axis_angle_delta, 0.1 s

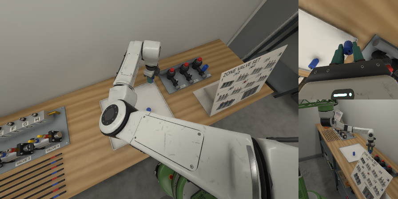R 811 -15 75, 0 0 -100, 56 -83 0, 29. Base. Head -28 68. Camera 493 168 629, 33 -18 -93, -47 -88 0

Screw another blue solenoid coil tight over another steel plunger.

position: 0.0 0.0 0.3; rotation: -0.01 0.03 1.00 0.5; gripper: 0.0
base: 0.0 0.0 0.0
head: 0.0 -0.1
